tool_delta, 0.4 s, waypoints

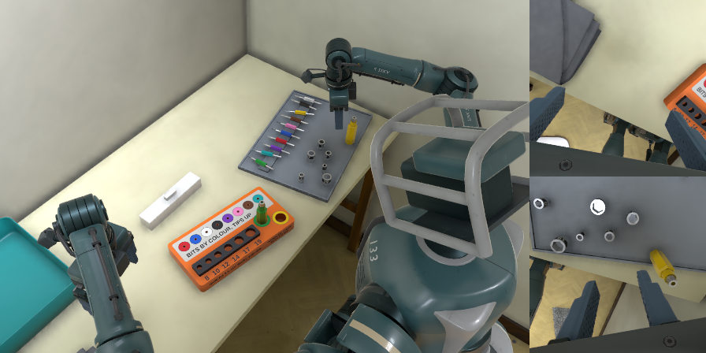R 209 893 987, 12 99 -2, 8 1 100, 42. L -276 809 437, 0 100 0, 37 0 93, 110. Base. Camera 1060, 0 76 66, 100 -1 0

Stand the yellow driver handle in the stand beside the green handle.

R450574524501494511500 L500500500 B500500500
